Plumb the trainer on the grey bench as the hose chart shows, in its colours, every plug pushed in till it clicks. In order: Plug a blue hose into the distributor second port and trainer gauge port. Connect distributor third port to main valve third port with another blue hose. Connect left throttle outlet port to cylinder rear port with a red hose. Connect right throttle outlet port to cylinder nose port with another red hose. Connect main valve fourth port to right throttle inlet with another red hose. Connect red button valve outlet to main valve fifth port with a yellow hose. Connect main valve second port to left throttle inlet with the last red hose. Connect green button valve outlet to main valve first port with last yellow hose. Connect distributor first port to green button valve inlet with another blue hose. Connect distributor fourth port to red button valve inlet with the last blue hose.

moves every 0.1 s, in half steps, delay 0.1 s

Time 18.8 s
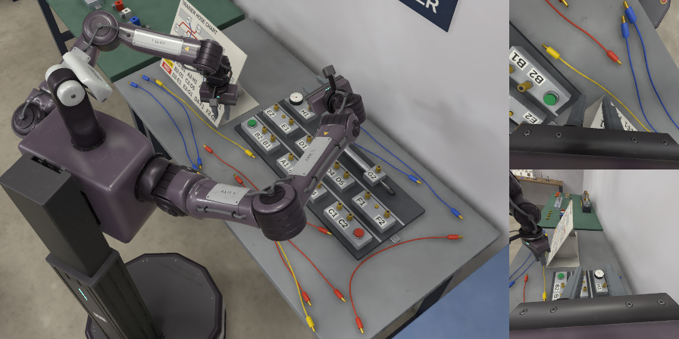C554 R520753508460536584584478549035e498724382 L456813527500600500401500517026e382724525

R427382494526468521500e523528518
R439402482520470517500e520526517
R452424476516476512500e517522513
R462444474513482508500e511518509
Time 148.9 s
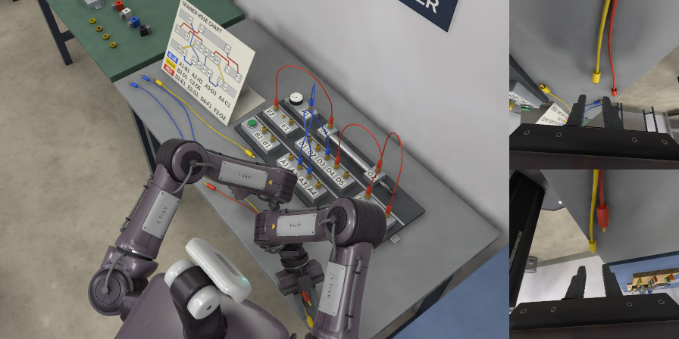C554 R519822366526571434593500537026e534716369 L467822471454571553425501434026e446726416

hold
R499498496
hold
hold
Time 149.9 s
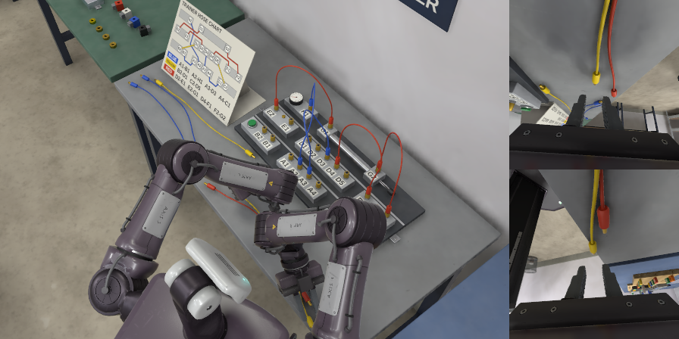C554 R519823366526571434593500537026e534717370 L467823471453571553425500434026e447726416

R501534497 L499532498
R501538497 L499536498498500501500
R500534500500498500500 L499532498
R499528498 L499526498
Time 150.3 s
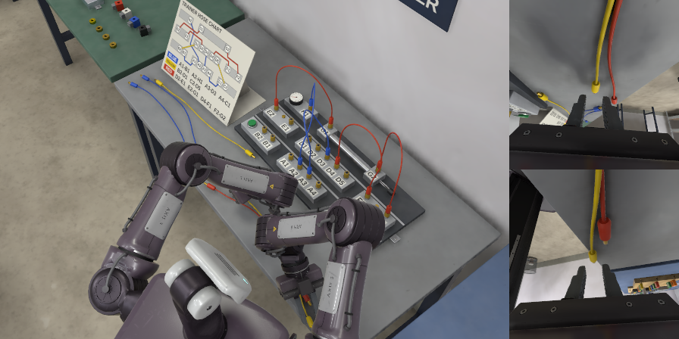C554 R519829366526571434593500537026e534721372 L467828471453571553425500434026e448730417

R499522496 L499520498
L499510498
R499502498
R499500498
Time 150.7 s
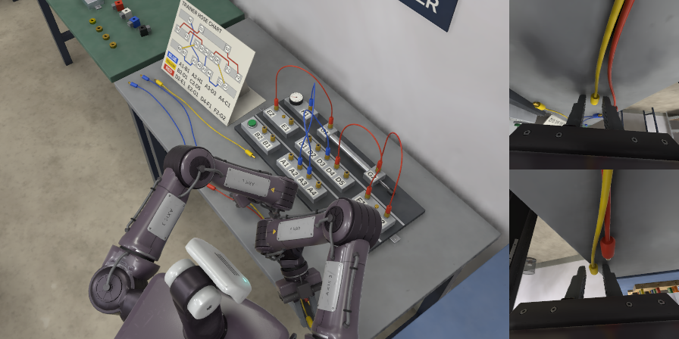C554 R519833366527570434593500538026e534725374 L467833471453571553425500434026e449733417

R499500498500500500474 L499498496500500500474
hold
hold
hold
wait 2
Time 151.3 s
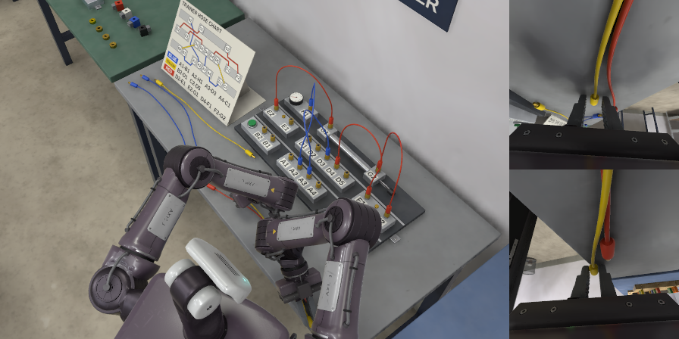C554 R519833366527570434593500538013e533725374 L467833471453571553425500434017e449733418

hold
hold
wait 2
R503482503506502500500 L505482496501496496500
R505466509513504502500 L509464495500490487500
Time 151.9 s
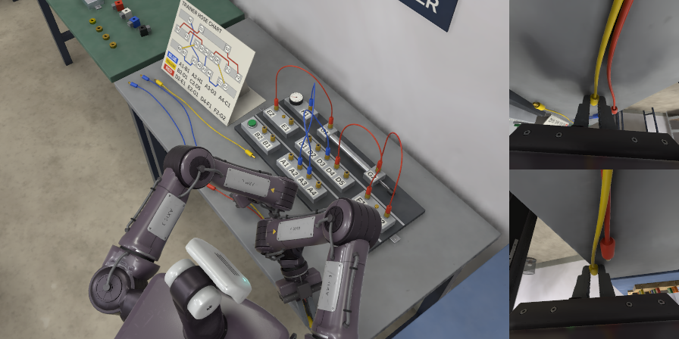C554 R519833366527570434593500538012e533725374 L467833471453571553425500434012e449733418

R508464510520506504500e535458465 L511460496500484481500
R510470511525506505500 L514464498500482475500
R516472516528506503500 L515464501499480471500
R516472518529506505500 L518464503499478471500
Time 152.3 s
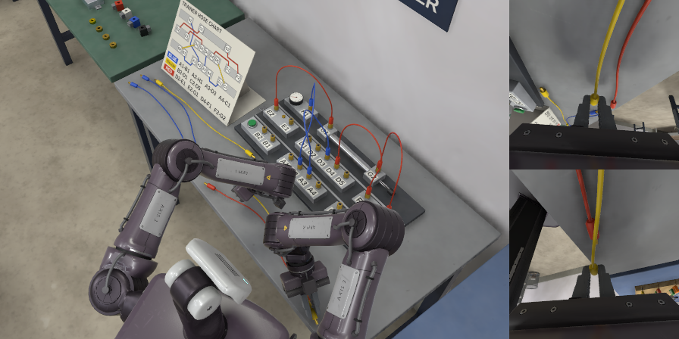C554 R521826369522581446594497533012e542716367 L470825470459578547435511425012e443728418

R517474520529506505500 L520466504501478470500
R519476521529506505500 L522466503501478470500
R521476520528506503500 L525462505499478471500e475486502
R522476522531508505500e550490448 L528462503498478469500e479486500
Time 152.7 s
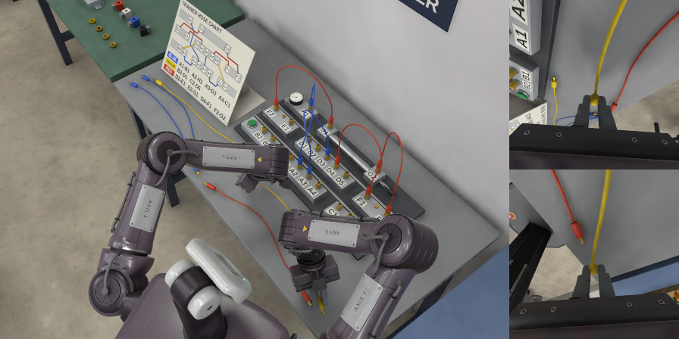C554 R526820374517592464596493527012e553710355 L475818472470586541452524415012e435724419

R523476524531508505500e559504447 L533464504500478468500
R525476525529506505500 L536466501501478470500
R526476527528506503500 L540466500499478471500
R526476529530506503500 L543466497499478471500
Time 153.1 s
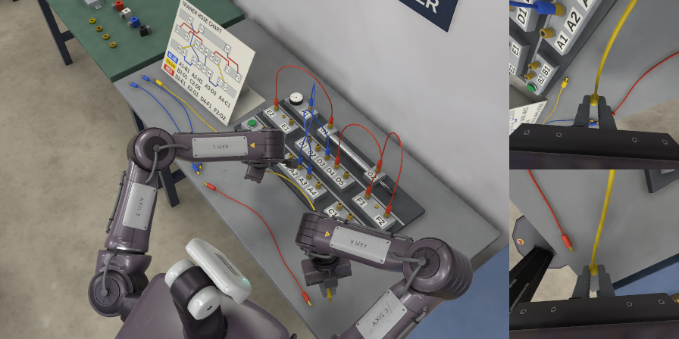C554 R530816379512598483597492521012e565709343 L482811472483591537471532410012e430721420

R527478531531506505500e543516446 L548470493500478468500
R528480533529508505500e549530450 L553474489500478468500
R528480535529508505500e542532455 L554478485499478471500
R529482537528506503500e539534458 L557484481499480471500
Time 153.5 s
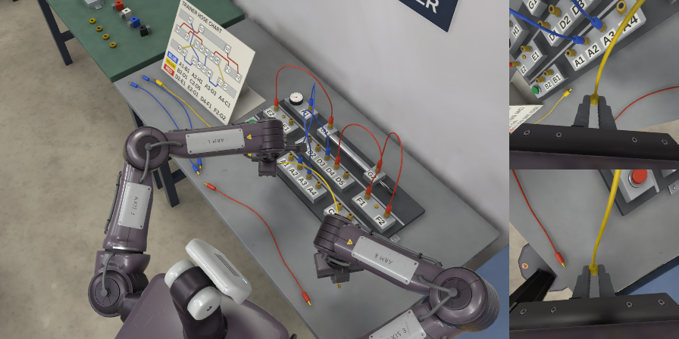C554 R537811387508599508599491513012e574712330 L494804471500594535498535406012e427721420

R526484542530506503500e538540462 L560488476501480470500
R525488544531506505500 L561492474501478470500
R522490548531506505500 L563494473498478469500
R519494551529508505500 L563496473498478469500
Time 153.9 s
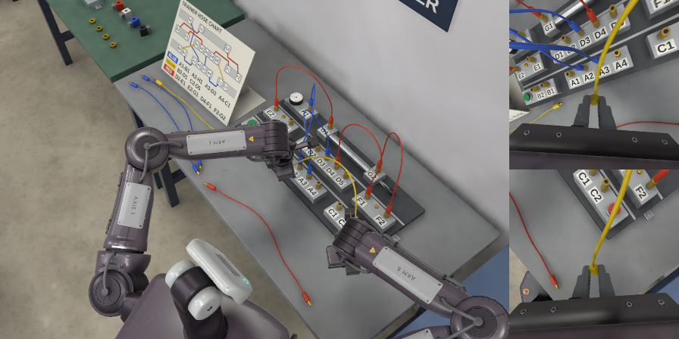C554 R543808397505595530599492507012e582720321 L508801466515592536521533408012e427723421

R513496554529508505500 L563500475500478468500
R512498557531506505500e521542493 L566502476501478470500e520518502
R510498558531506505500 L570504482499480471500e528518501
R508498556531506505500 L572508487498480469500
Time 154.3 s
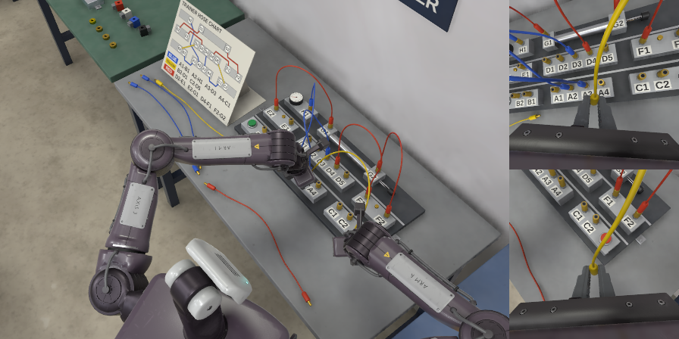C554 R547808409504587550600495500012e586727317 L523802461529587539543525413012e429727422

R505498559531506505500 L569510499500478468500
R503498560528506503500 L567510512500478468500
R505500559522506503500 L563510526501478470500
R502500558515504501500 L556510536501478470500
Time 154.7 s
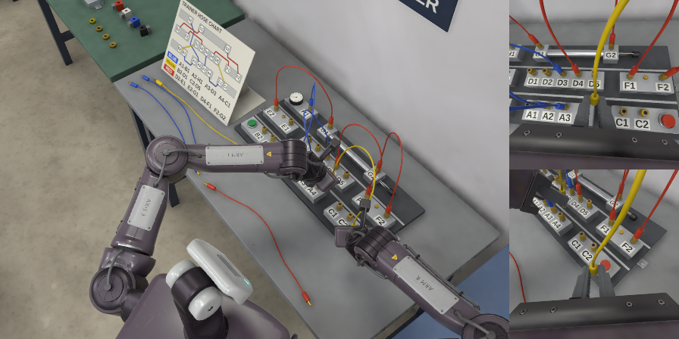C554 R549808421504576565600499495012e588733318 L537804461540580544559514420012e436734423

R501502554 L548512543500482473500e529534499
R500504551 L538514545501486477500
R500508544e488496542 L526518542502492487500
R499512536e487496538 L519522534
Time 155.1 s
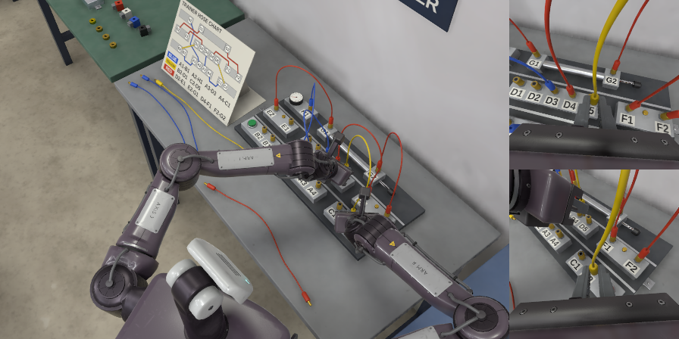C554 R550809435505571570600500493012e587734326 L549808472549571550572500430012e442741423

R498508520 L509514520
hold
R497496497
hold
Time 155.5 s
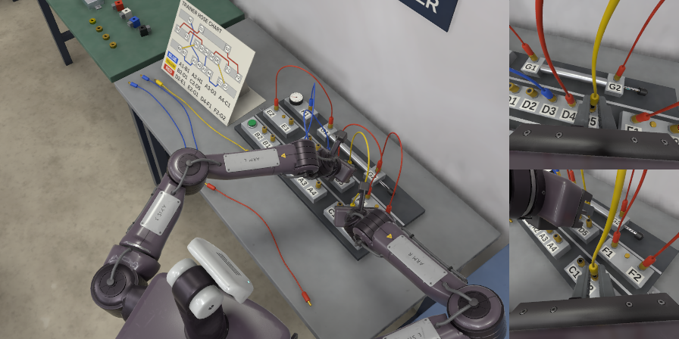C554 R550811439505571570600500493012e585733331 L551811476549571551572500430012e445744422

hold
hold
hold
R496498499 L496500499
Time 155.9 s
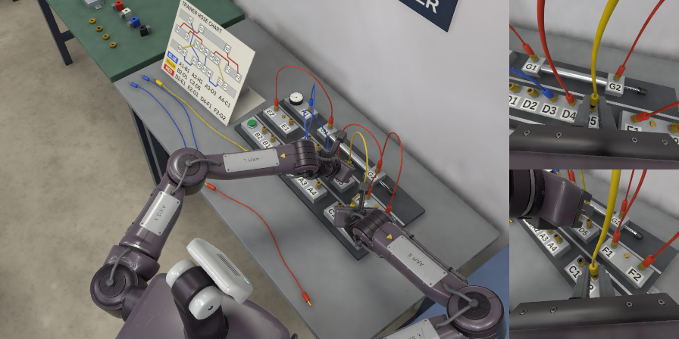C554 R550811439505571570600500493012e585733331 L551811475549571551572500430012e445744422

R496498499
hold
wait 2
R497504499503500501500 L497502497498498501500
R498512501 L494508496
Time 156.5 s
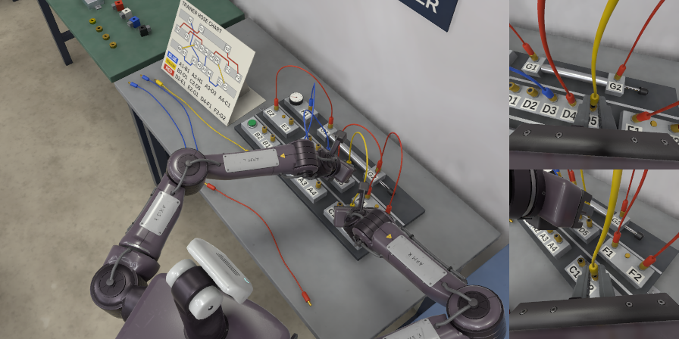C554 R550811439505571570600500493012e585733331 L551811476549571551572500431012e445744422

R497514499 L494512496
R497512499 L495512497
R497514499 L497514499
R497516499 L497516499
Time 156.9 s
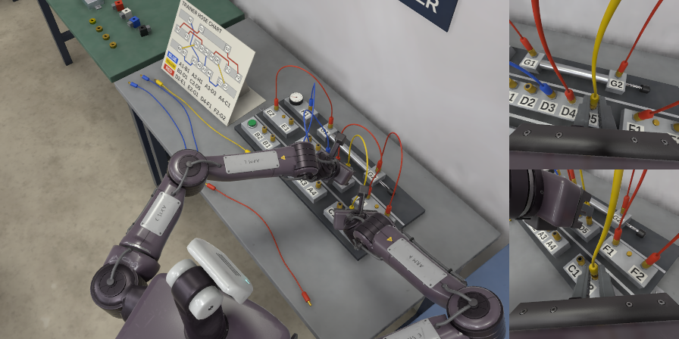C554 R550814439504570571600501493012e586735331 L551814475548571551572500431012e445746422

R497520499 L497524497498500501500
R497520499 L494532496497500503500
R497520499 L494542494493500504500
R498518501496498501500 L494546494
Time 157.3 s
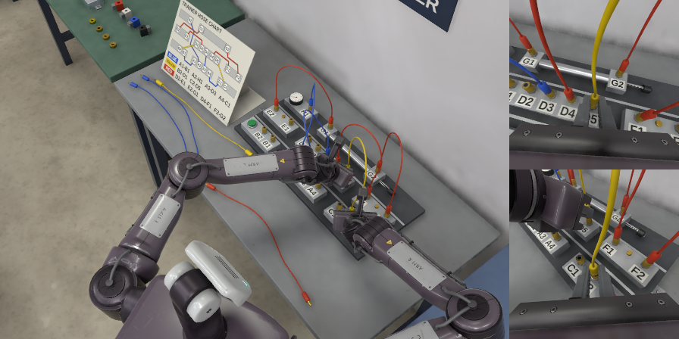C554 R550815439505569572600500493012e586736332 L551815475549570552573500432012e446748422

L493554492492502509500
L493560492491502511500
R497520499 L493560492
R497526499 L493552492
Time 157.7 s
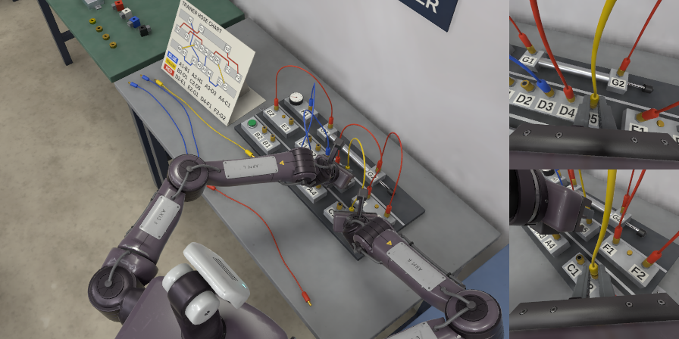C554 R550815439505569572600500493012e586737332 L551817475549569553573500432012e446749422

R496534499492498501500 L494536494492502509500e513504494
R495542497 L494520496492502507500e509494495
R494548496490500501500e501524515 L496510495494502506500
R496554495488500502500e502532514 L497504497495502504500
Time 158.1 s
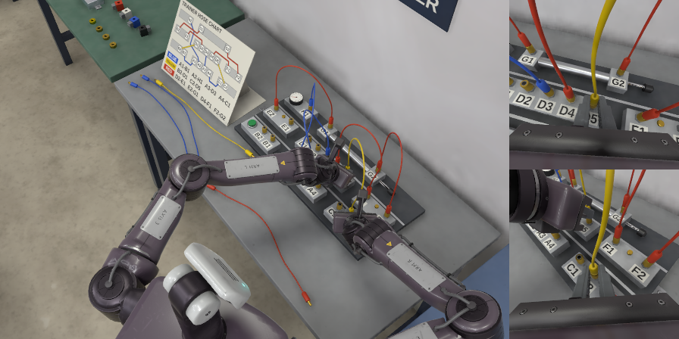C554 R550816439505568573600500493012e586737332 L551817475549570552573500432012e446748422

R496550495e500520513 L497502497
hold
hold
hold
R496532495494498502500 L497500497498500501500
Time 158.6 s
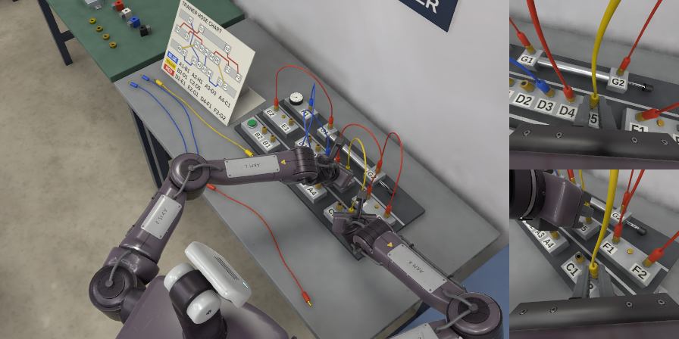C554 R550817439505569573600500493012e587740332 L551817475549571551573500431012e446748422

R497516497500500500500 L497498497500498500500
R497504499 L497496499
R497496499 L496494499
R497494499 L496492499
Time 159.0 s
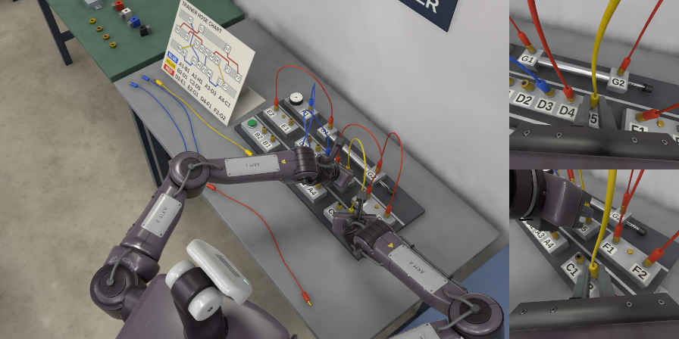C554 R550817439505568573600500492012e587741331 L551817475549570552573499432012e446747422

hold
hold
R497494499500500500514 L496492499500500500514
hold
hold
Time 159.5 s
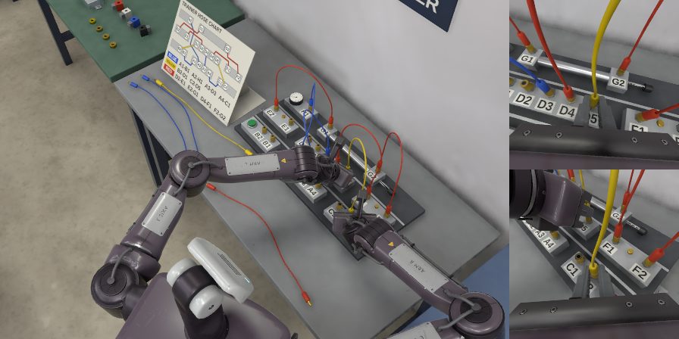C554 R550817439505569572600501493012e587740330 L551817475548571551573499432012e446747422

hold
R496500495500500500500
L497504497500500500500
R497498490 L487502487
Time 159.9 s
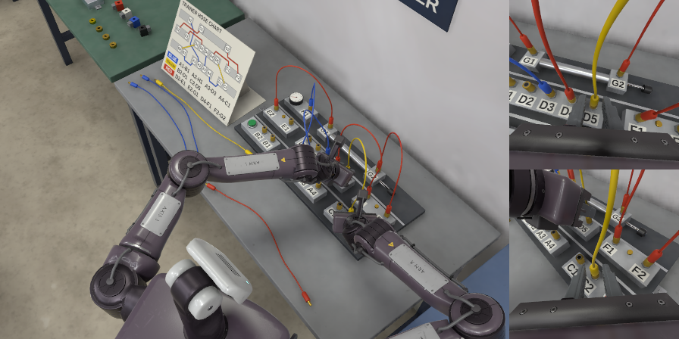C554 R550816439505568573600501493026e588740330 L551815475548571552573499432026e446746422

R494490475 L468494466
R488484462493498498500e501486485 L454488454500506506500
R482486457482494495500e494474500 L449490452497514518500
R481492462475492493500e490474514 L444500457496518527500
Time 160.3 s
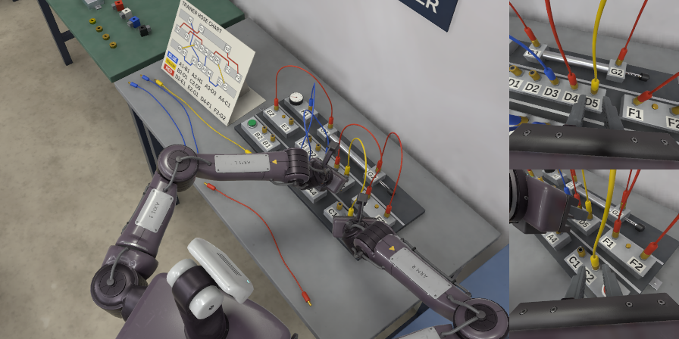C554 R548814433505571570600500494026e588739327 L544814468547572550571502430026e439744424

R482498464471492495500e486472521 L442506464495518531500
R481500462471492495500 L440508471496520533500
R479500461471494495500 L436508479496520533500
R475500462471492495500 L431506489497520530500
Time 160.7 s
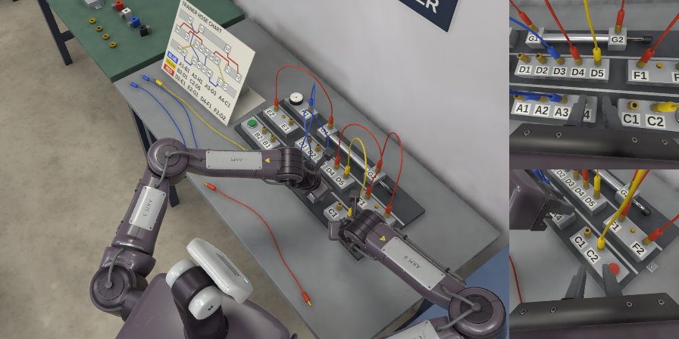C554 R545813425504584554600495501026e586733330 L531815461536583542558515420026e435738425

R476500464470492493500 L430506499497520530500e492478496
R476502464472492492500 L430506512496520533500
R473506462473492494500 L432504518496520533500
R474506464471492495500 L433504520495520531500
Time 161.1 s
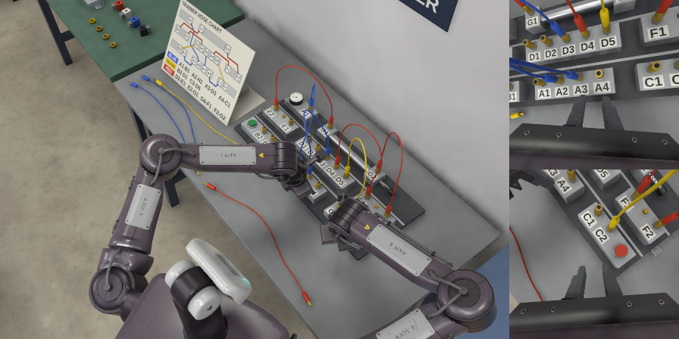C554 R540814418505593537599491507026e581728336 L518817462523590536543524413026e432733424

R474504464471492495500e466478543 L432502524497520530500
R474504464473492494500 L432502524498520532500
R474506464473492494500 L432500524498520532500
R474506464471492495500e460486545 L433500522495520531500e518490490
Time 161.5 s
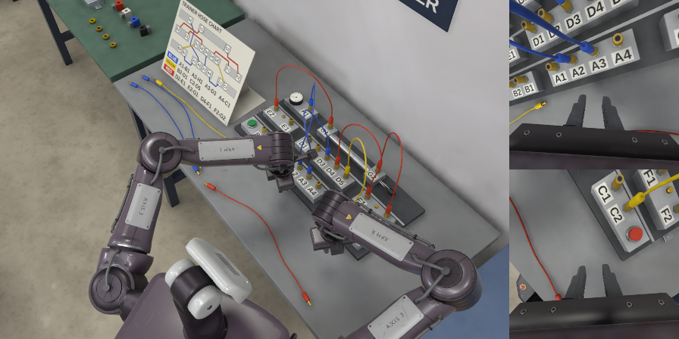C554 R535815410508598517598490515026e575723344 L504818467506595531522529407026e432730423

R474504464471492495500e450476541 L433502520495520531500
R474502466471492495500e445472539 L434500517498520532500
R474502466473492494500e441472538 L433498513498520532500
R476502466472494492500e443480538 L434498509497520530500
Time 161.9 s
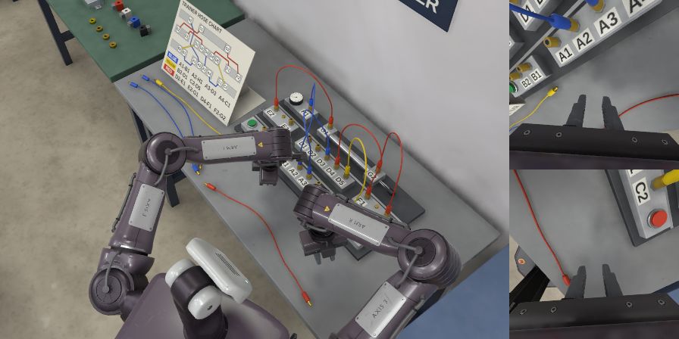C554 R529816402512599493596490524026e565718352 L488818472486595529497529404026e434728421

R476502466471492495500e443488538 L435500506497520530500
R476502466471492495500e440488534 L434500505498520532500
R479500467473492494500e435484532 L436500504498520532500
R479500467473492494500e430486529 L439500501497520530500
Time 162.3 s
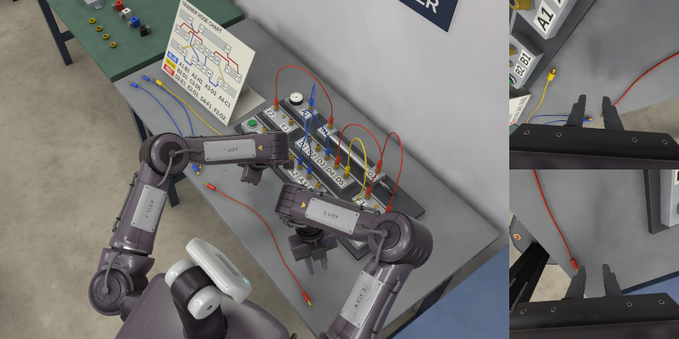C554 R524817395517595473594492532026e553714359 L473818474468590531476524406026e436726420

R481500466473492494500e432494530 L441500498497520530500
R481502468471492495500e432504530 L441502498498520532500
R484506470471494495500e425506529 L442502498498520532500
R484510471473494494500e425512529 L445504499497520530500
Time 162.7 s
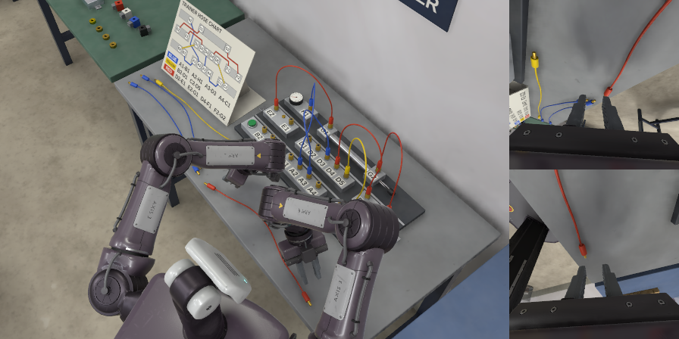C554 R520817389523587457592495538026e538712365 L462819475455582534459515410026e437725419

R488512477475492495500e433520528 L451504497497518528500
R491518480480494496500 L456510495497514524500
R496522487484496497500 L461518496499510515500
R499518492491496499500 L470516497501506508500
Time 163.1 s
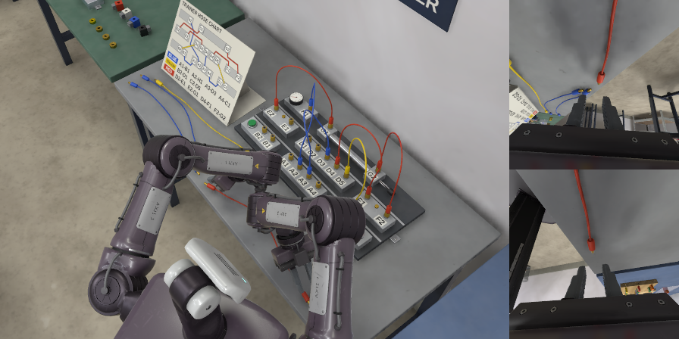C554 R517821384529576442590500544026e525716371 L450821475443572540444502417026e439726419

R500508494
R501502496500500500500
L503498495
hold
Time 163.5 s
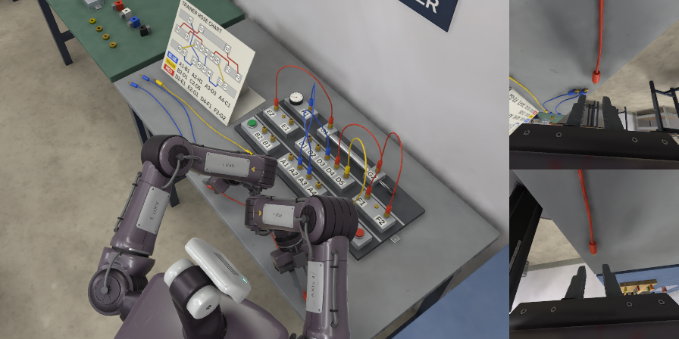C554 R517823383530574440589501545026e522718373 L447823475442570541443501418026e438726420

hold
hold
R503500495 L501496497
L503496497
hold
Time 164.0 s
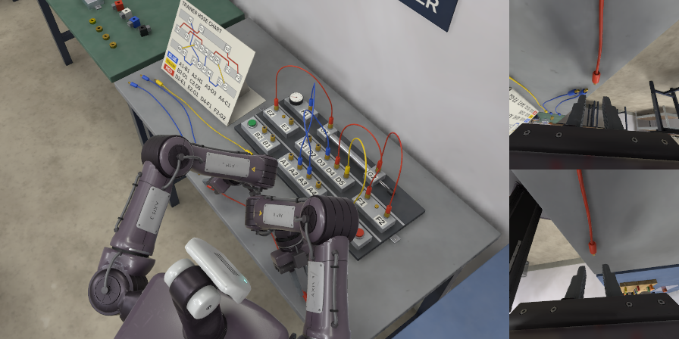C554 R517823383530574440589500545026e522718373 L447823474442570541443501418026e438726420

hold
hold
R499516498 L499516496498500501500
R501532497 L499534496
R501536497 L499538498498500501500
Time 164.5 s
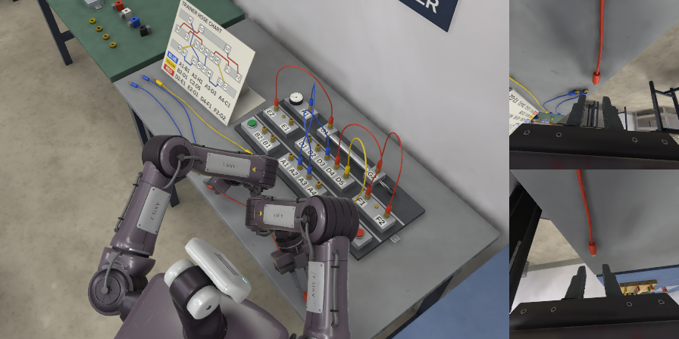C554 R517824383530574440589500545026e522719373 L447824474442571540443501418026e439727420

R499532498 L501532497
R499528496 L501526496
R501522496 L499520496
R501512497 L499510498
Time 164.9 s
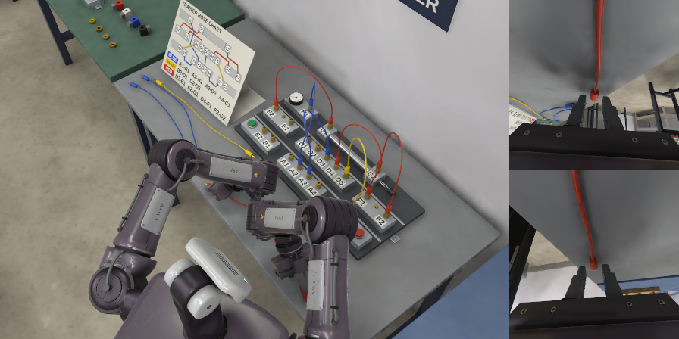C554 R517832383530574440589501545026e523725376 L447832474442571540443499418026e440733421

hold
hold
R501498496500500500474 L501498497500500500474
hold
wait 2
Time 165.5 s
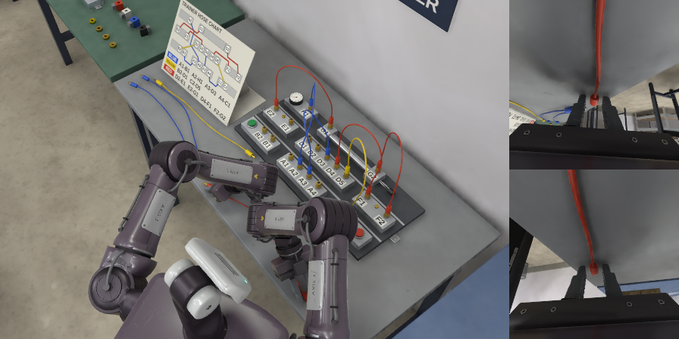C554 R517833383530574440589500545026e523726376 L447833474442571540443499418026e441734422

hold
hold
hold
hold
R503484497506504498500 L508478493501496496500
